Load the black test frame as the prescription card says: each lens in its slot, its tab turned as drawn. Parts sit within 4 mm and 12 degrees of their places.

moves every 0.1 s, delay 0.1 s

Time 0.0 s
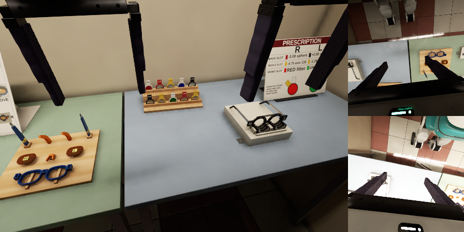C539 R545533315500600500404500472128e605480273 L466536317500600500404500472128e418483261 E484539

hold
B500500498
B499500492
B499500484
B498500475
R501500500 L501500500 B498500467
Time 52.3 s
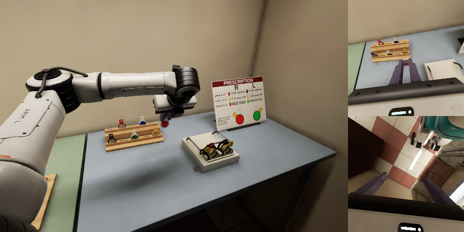C525 R596538227500600500430500571128e586485154 L491569400474570566593500536018e433524340 E546526

L548499480500499499500e544490503
L547500479
L547500479
L547499480
L546500480500500500500
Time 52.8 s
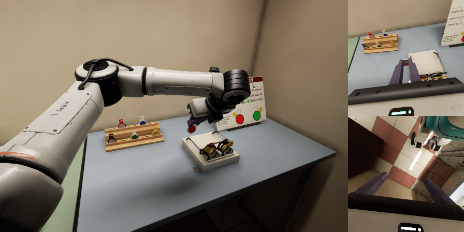C525 R596538227500600500430500571128e586485154 L518569388474571566593500537018e458519342 E546526

L542506482
L536515485500500500500
L522527491
L509536496
L502533500
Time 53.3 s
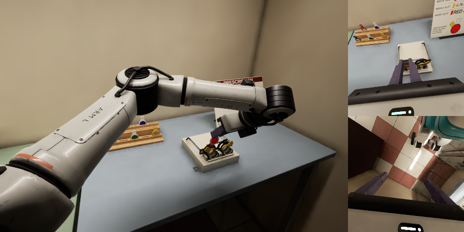C525 R596538227500600500430500571128e586485154 L536578381473571565592500538018e479522338 E546526

L500523500
L500512500
hold
L500500500
hold
L500500500
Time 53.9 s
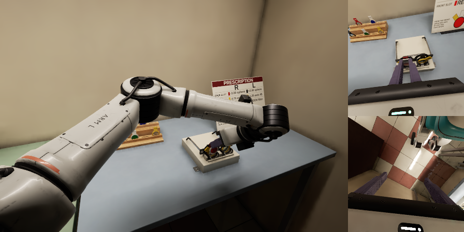C525 R596538227500600500430500571128e586485154 L536586381473571566593500538018e480527339 E546526

L500502500500499500500
L499505500
L500506500
L500505500
L500505500
L500505500
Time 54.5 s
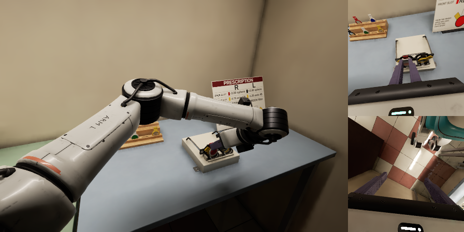C525 R596538227500600500430500571128e586485154 L536589381473571565592500539018e480528339 E546526

L500505500
L500505500
L500504500500500500510
L500502500500500500506
L500501500
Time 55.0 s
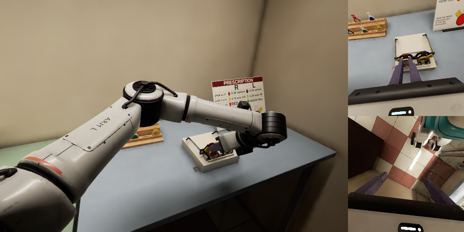C525 R596538227500600500430500571128e586485154 L536591381473571565592500538018e481529339 E546526

hold
hold
hold
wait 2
L500488500
L499476500e497486499
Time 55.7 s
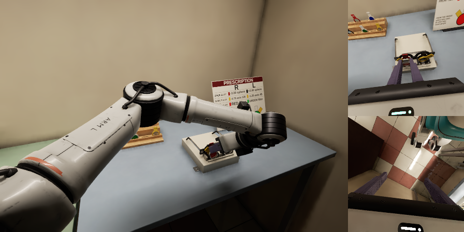C525 R596538227500600500430500571128e586485154 L536592381473571565592500538024e481530339 E546526

L494471502e492483500
L487473507500500500508e485484502
L474483514e472492507
L462494519500501500500e461497510
L456499522
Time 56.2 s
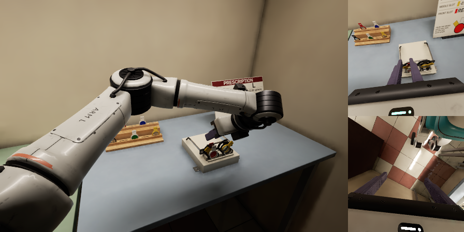C525 R596538227500600500430500571128e586485154 L530579384473571565592500538024e473523340 E546526

L454500522500501500500
L454501522
L454500522500501500500
L454500522
L454500523500501501500
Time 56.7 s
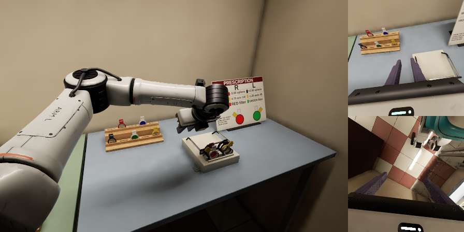C525 R596538227500600500430500571128e586485154 L504579396475571566593499536032e447524343 E546526

L454500523
L454501522500501500500e460506490
L454501522
L455500522
L454500523500501500500
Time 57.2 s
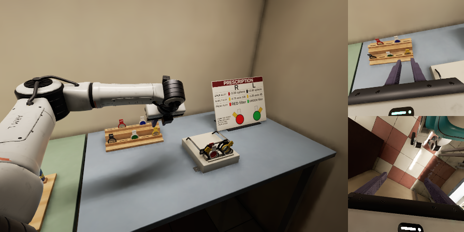C525 R596538227500600500430500571128e586485154 L479579408476571566594500534032e424529338 E546526

L454500522
L456502521501501500500
L461506519
L473511513
L487513507
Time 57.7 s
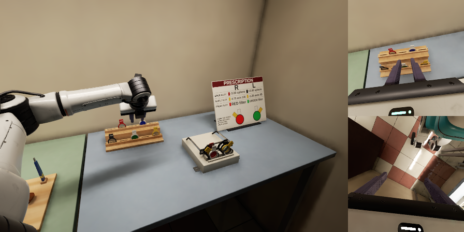C525 R596538227500600500430500571128e586485154 L454580420477571567595500532032e409535331 E546526

L495509503
hold
hold
hold
L500511499
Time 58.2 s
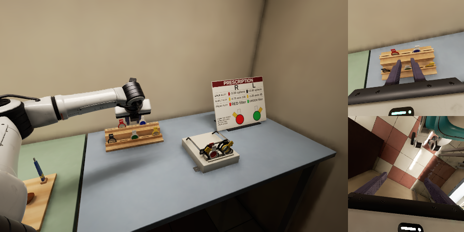C525 R596538227500600500430500571128e586485154 L450584422477571567595500533032e407537330 E546526

L500522499
L500527500
L501526500500501500500
L500522500
L500517500
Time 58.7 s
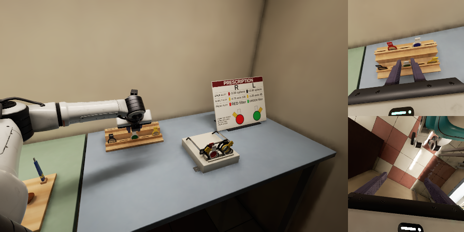C525 R596538227500600500430500571128e586485154 L450596422477571567595500532032e407538330 E546526

L500509500
hold
hold
L500500500500500500468
hold
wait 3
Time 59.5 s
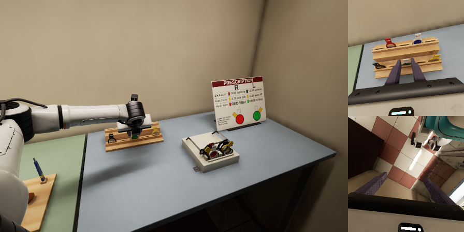C525 R596538227500600500430500571128e586485154 L450600422477571567595500532032e408538330 E546526

hold
hold
hold
L500498500
L500488500
L500476500
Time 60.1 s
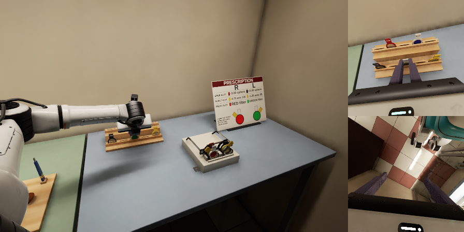C525 R596538227500600500430500571128e586485154 L450599422477570567595500532018e408538330 E546526

L500464499
L502454499
L509453497
Re500500501 L519458494e513486508
L531471490500499501500
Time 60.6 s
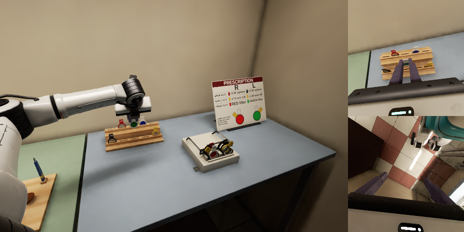C525 R596538227500600500430500571128e586485154 L452579421478571567595499532018e408536330 E546526

L542483486500498500500
L547494483
L549498483500499500500
L549500483
L548500483500499500500e539486511
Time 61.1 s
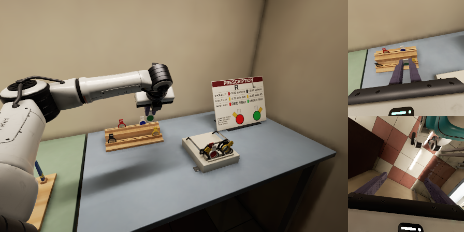C525 R596538227500600500430500571128e586485154 L475570414476570567594500534018e423528338 E546526

L548499483e540484508
L549499483e543489507
L549499483499499500500e545493505
L549500483e546493502
L549499483
